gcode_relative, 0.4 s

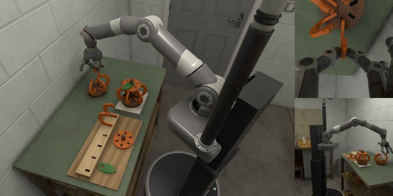R 801 174 165, 19 -10 -98, 72 69 7, 3, tips 0 -15 175, 30 95 177, 0 11 177, -30 96 176. Base. Camera -196 623 971, 50 -48 -72, -66 -75 4

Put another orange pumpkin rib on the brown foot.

G91 G1 X-0.1 Y0.9 Z-10.8 A-0.3 B0.4 C0.0 S0.0
